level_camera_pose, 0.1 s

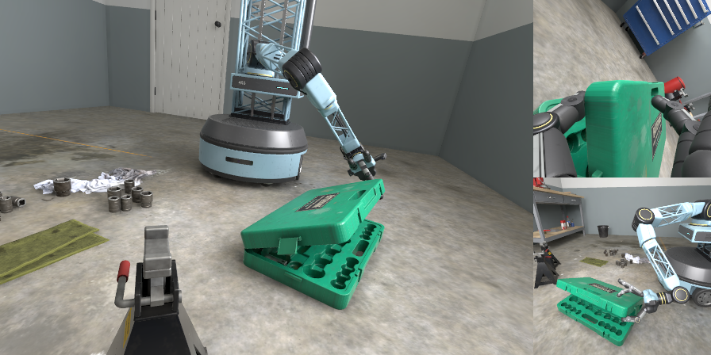R 441 318 1069, 3 22 -98, -64 -74 -18, 92, tips 0 -60 176, 30 125 157, 0 56 178, -30 124 158. Camera 528, 4 31 95, 99 -12 0
R610580517503522402436426482092t500500500i500500500m500500500r500500500

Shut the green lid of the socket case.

R614588514512525404449418473079t500503499i500501500r500501499
